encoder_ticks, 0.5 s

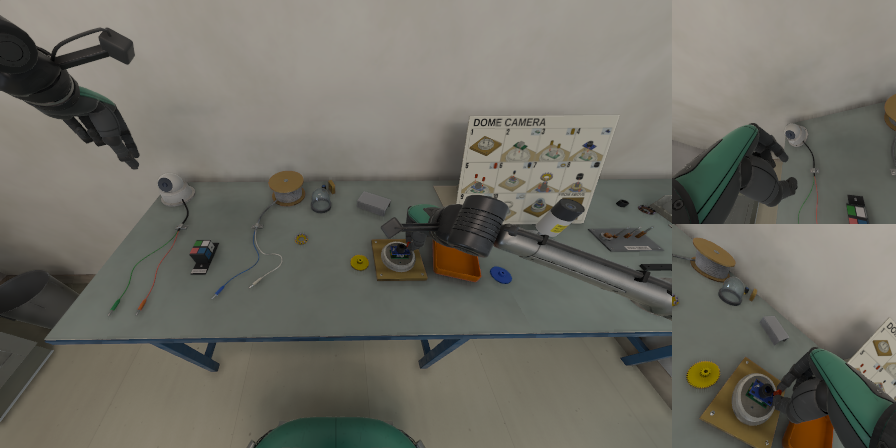R joints 64 60 -63 129 31 -77 65, 514 -169 778, 8 -2 -100, 100 1 8, 0, tips 15 36 124, 16 55 126, 6 44 73, -10 40 64, -21 39 58. L joints 85 68 -50 104 56 -93 55, 581 382 954, 0 0 -100, -87 -49 0, 14, tips 15 -26 125, 15 -67 126, 6 -43 75, -10 -40 66, -22 -39 60. Torso joints 143. Base. Head 0 32. Camera 202 0 1178, 68 0 -74, 0 -100 0
2778,2728,1336,3511,2404,1171,2790,0,15,36,124,16,55,126,6,44,73,-10,40,64,-21,39,58,3018,2826,1484,3234,2683,992,2670,14,15,-26,125,15,-67,126,6,-43,75,-10,-40,66,-22,-39,60,143,0,0,2048,2048,2415

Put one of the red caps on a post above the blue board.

2790,2733,1311,3512,2389,1183,2804,0,15,38,124,16,53,125,6,44,72,-10,40,64,-21,39,57,3019,2826,1485,3234,2683,991,2670,14,15,-26,125,15,-67,126,6,-43,75,-10,-40,66,-22,-39,60,143,0,0,2048,2048,2415
